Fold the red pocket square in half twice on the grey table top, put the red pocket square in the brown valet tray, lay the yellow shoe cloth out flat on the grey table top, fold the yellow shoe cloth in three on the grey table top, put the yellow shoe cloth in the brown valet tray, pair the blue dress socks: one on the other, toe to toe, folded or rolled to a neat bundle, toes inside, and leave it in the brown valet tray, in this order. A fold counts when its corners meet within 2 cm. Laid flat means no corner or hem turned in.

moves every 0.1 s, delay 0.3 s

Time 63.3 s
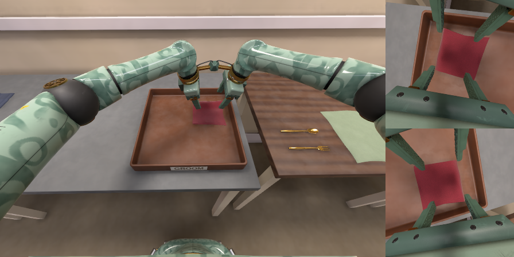C552 R528600368475594523498476597070e589540301 L505600367523594524502524403070e440547304 E500552

R518472463500500499500 L463472463e443484494
R518475462499500499497 L463475462499500501497
R519481462497500498500 L461481462496500502500
R520485461495500497497 L460485461495500503497
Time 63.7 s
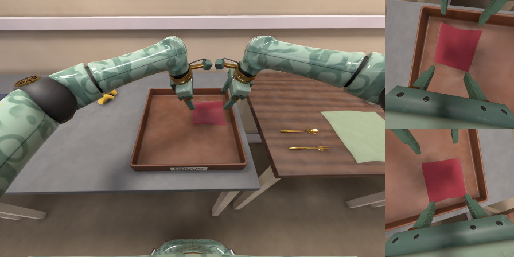C552 R532594360475594524498475597070e596536298 L497593360524594525503525403070e429545303 E500552

R520489459494501495500 L459489459494500505500
R520493458494501494497 L458493458493500506496
R520495458494500494500 L457495458493500506500
R521495458493500494496 L457495458493499506497
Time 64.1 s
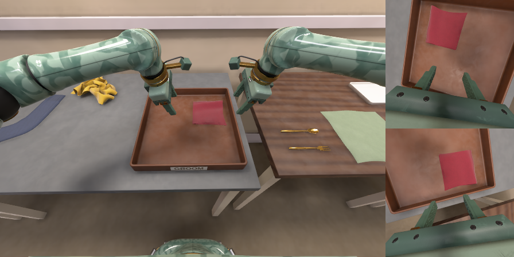C552 R540586344478595520498479598064e608529290 L481586343521595522502522402064e408539298 E500552

R521494458493501494500 L458494458493499506500
R521495458493501493497 L458494458493500507496
R521495458494501493500 L458495458493500507500
R520495458494501494496 L457495458493499506497
